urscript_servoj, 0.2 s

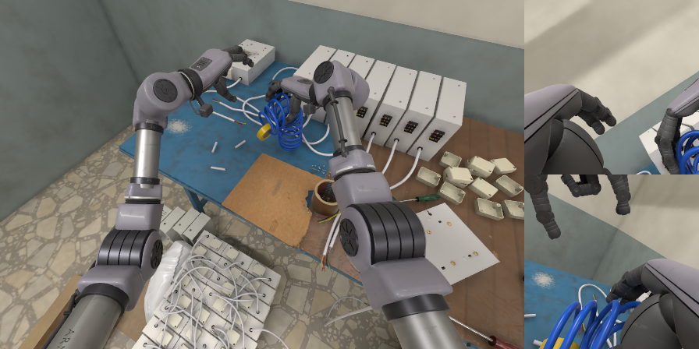R joints 77 -12 30 37 -60 -32, 787 15 210, 15 40 -90, 70 60 38, 70, tips 15 4 124, 24 89 125, 5 88 126, -14 81 122, -35 80 109. L joints 56 8 63 -126 51 142, 773 120 304, 58 -41 -71, -62 34 -71, 81, tips 15 1 124, 25 -94 126, 5 -94 125, -11 -40 66, -27 -38 59. Torso joints 479. Base. Head 6 54. Camera 233 7 647, 58 6 -81, 10 -99 0
servoj([1.3459, -0.2122, 0.5184, 0.6521, -1.0557, -0.5669]) # right
rq_move(70) # right
set_thumb([0.015, 0.004, 0.124]) # right
set_index([0.024, 0.089, 0.125]) # right
set_middle([0.005, 0.088, 0.126]) # right
set_ring([-0.014, 0.081, 0.122]) # right
set_little([-0.035, 0.080, 0.109]) # right
servoj([0.9798, 0.1327, 1.0997, -2.2011, 0.8927, 2.4723]) # left
rq_move(41) # left
set_thumb([0.015, 0.001, 0.124]) # left
set_index([0.025, -0.094, 0.126]) # left
set_middle([0.005, -0.094, 0.125]) # left
set_ring([-0.011, -0.040, 0.066]) # left
set_little([-0.027, -0.038, 0.059]) # left
set_torso([0.479])
set_base([0.000, 0.000, 0.0000])
set_head([0.1007, 0.9479])

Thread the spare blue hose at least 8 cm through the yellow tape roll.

servoj([1.2575, -0.2196, 0.5455, 0.6825, -1.0180, -0.6245]) # right
rq_move(109) # right
set_thumb([0.015, 0.010, 0.124]) # right
set_index([0.024, 0.084, 0.125]) # right
set_middle([0.005, 0.085, 0.125]) # right
set_ring([-0.014, 0.080, 0.122]) # right
servoj([0.9802, 0.1326, 1.0989, -2.2008, 0.8924, 2.4718]) # left
set_index([0.025, -0.095, 0.126]) # left
set_middle([0.005, -0.095, 0.126]) # left
